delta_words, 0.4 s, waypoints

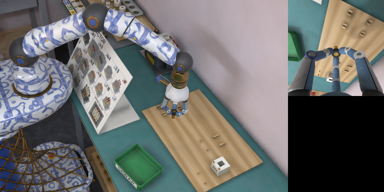R 165 1043 906, -1 100 -1, 94 1 33, 19, tips 0 -17 146, 15 9 147, -16 9 146. Base. Camera 2006, 3 73 68, 100 -4 0

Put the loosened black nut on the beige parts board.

R left 1 down 34 near 80 tipnear 1 cw 36 tipright 1 close 15t500513494i484490491m515491492 B500500500
